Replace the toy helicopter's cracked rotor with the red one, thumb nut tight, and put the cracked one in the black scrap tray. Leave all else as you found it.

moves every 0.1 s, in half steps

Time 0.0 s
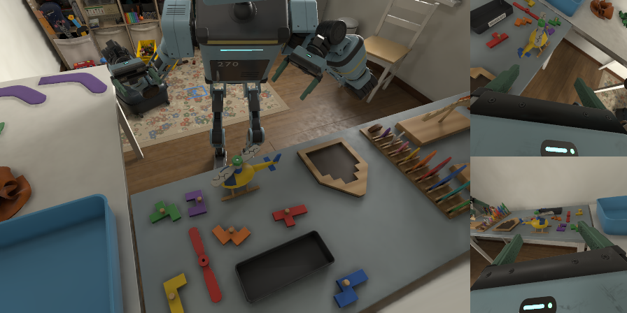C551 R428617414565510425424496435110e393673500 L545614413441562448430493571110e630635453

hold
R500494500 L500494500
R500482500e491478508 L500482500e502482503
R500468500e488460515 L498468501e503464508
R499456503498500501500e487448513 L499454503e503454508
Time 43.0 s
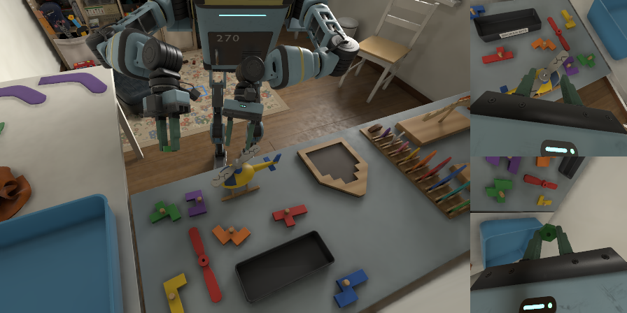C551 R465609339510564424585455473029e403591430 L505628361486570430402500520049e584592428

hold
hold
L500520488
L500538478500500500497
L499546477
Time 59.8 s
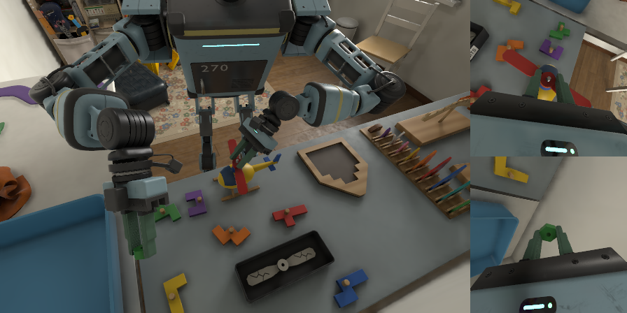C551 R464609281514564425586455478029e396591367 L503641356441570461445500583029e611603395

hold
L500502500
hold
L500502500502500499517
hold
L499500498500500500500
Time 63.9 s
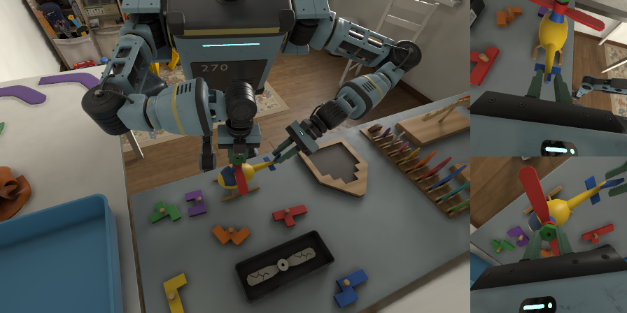C551 R505641358500600500600500508029e428593358 L538653371429564472463500593024e636597431

R500504500
L500500500500500500476
hold
hold
hold
L500500500
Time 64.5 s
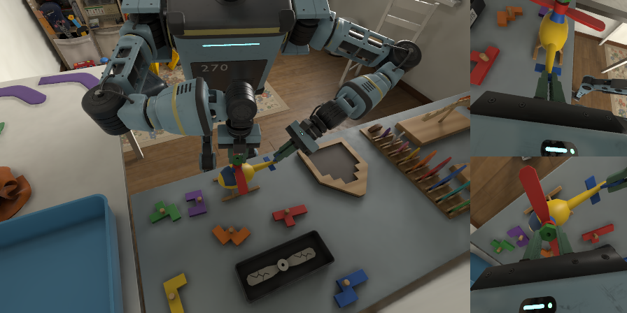C551 R505641358500600500600500508029e428593358 L538653371429564472463500593006e636597431

hold
hold
R499504498500544500500
R497504499500588500500
R497504499497606499500
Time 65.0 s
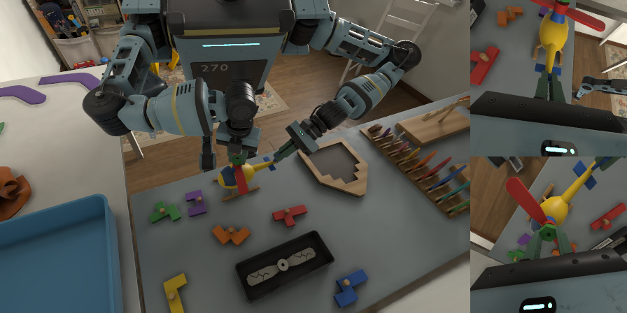C551 R505641358500600501595500467029e428594359 L538653371429564472463500593006e636597431

R497504499497606499500
R500504500497608499500
R500504500497608499500e500506500
R500504500497608499500e496486498
R500504500497608499500
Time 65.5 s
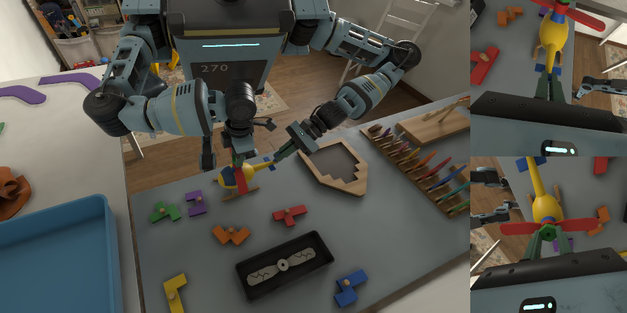C551 R505641358500600501525501403029e428594359 L538653371429564472463500593006e636597431

R500504500497608499500
R500504500497608499500
R500504500497608499500
R500504500497608499500e500506500
R502504499497608499500e498484497
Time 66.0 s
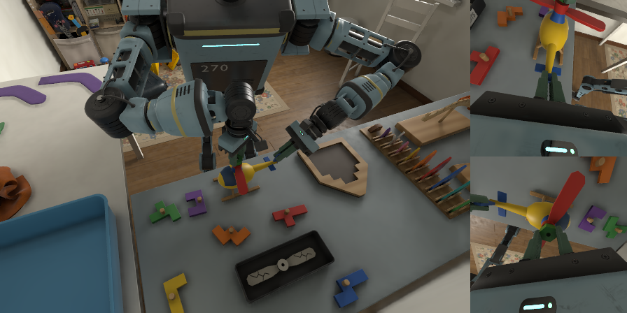C551 R505641358500600501433501426029e428596359 L538653371429564472463500593006e636597431

R502504499497608499500
R502504499496608500500e500498500
R502504499497608502500
R501504497498608501500
R501504497498608501500
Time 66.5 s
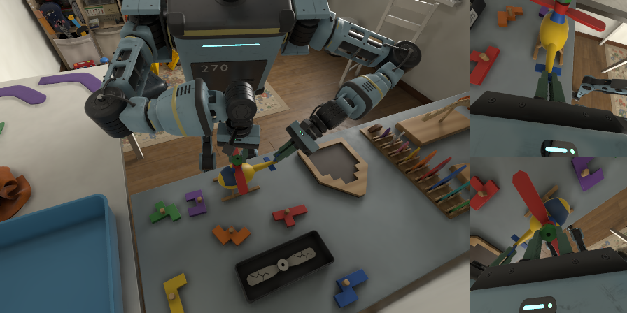C551 R506641359500600501401500516029e429596359 L538653371429564472463500593006e636597431

R501504497498608501500e502492499
R501504497498608501500e498480497
R501504497498608501500
R501504497498600501500
R499504498498564501500
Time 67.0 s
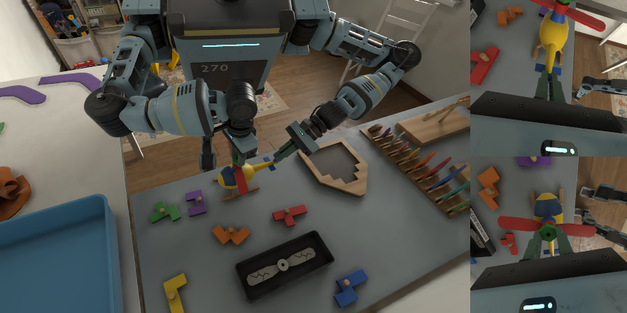C551 R506641358500600501454500589029e429595359 L538653371429564472463500593006e636597431

R499504498
hold
hold
R499504498498500501513
hold
hold
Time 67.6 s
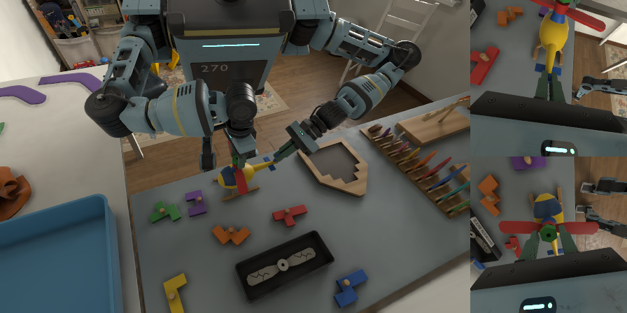C551 R506641358500600500458500591042e429595359 L538653371429564472463500593006e636597431

hold
R500498500500476500500
R500500500500434500500
R500500500501402502500
R500500500499392503500
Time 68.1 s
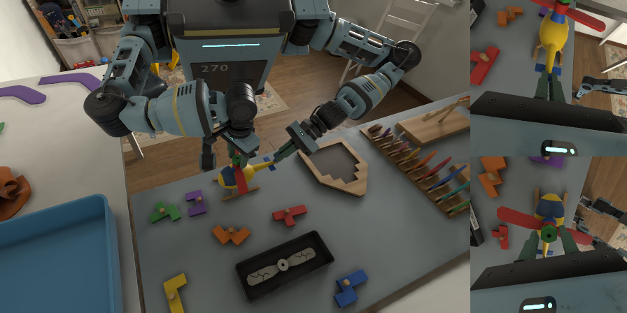C551 R506642358500600500424500565042e429594359 L538653371429564472463500593006e637597431

R500498500500392500500
R500500500500392500500
R500500500500392500500
R500500500501392502500e499484498
R500498500501392502500
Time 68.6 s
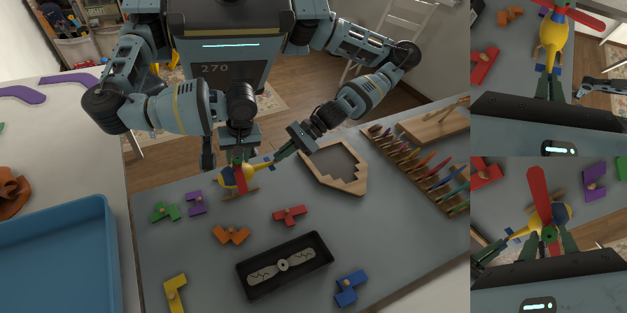C551 R506641358500600500404500471042e428591358 L538653371429564472463500593006e636597431

R500498500500392500500
R500500500500392500500
R500500500501392502500
R500500500501392502500
R500500500500390500500
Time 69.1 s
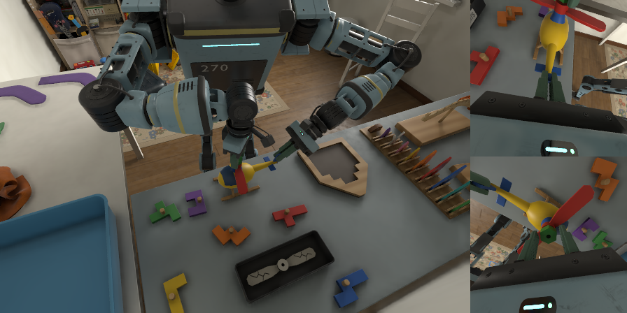C551 R506641358500600500473500404042e428589358 L538653371429564472463500593006e636597431

R500500500500390500500
R500500500501392502500
R500500500501392502500
R500500500501392502500
R498500501500392500500e502488499
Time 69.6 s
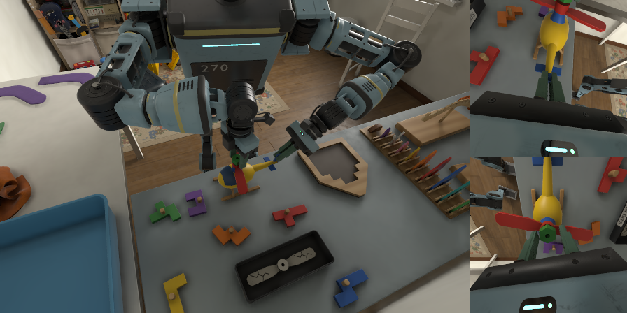C551 R506641358500600500567500426042e428588358 L538653371429564472463500593006e636597431

R500500500500392500500
R500498500500392500500
R500498500501390502500
R500500500501390502500
R500500500501392502500
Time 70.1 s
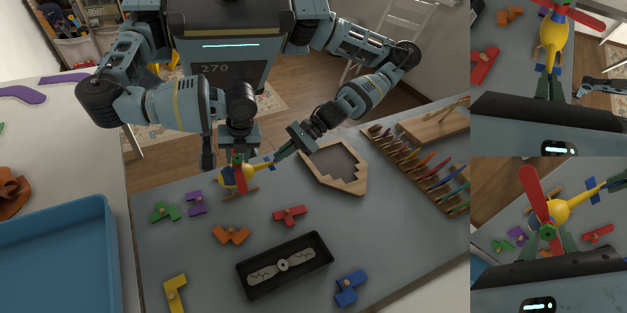C551 R505641358500600500598500517042e428586358 L538653371429564472463500593006e636597431

R500500500501392502500
R500500500500392500500
R500500500500416500500
R497500499498458501500
R500500500
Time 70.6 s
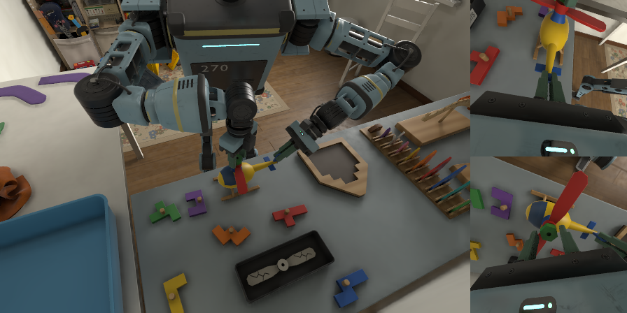C551 R505641358500600500557500582042e428586358 L538653371429564472463500593006e636597431

hold
R500500500500502500477
hold
hold
hold
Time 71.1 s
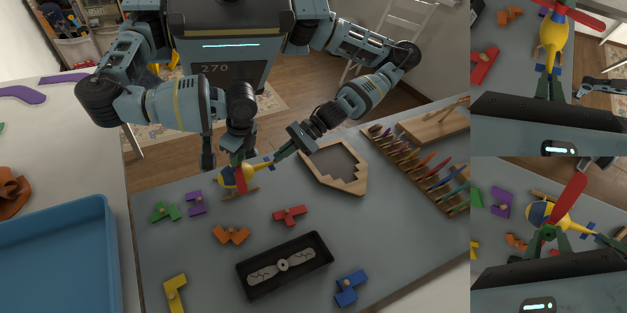C551 R506641358500600500557500582029e428586358 L538653371429564472463500593006e636597431

R499500498500524500500
R499500498500566500500e500496500
R499500498500598500500
R500500500499608498500
R500500500499608498500
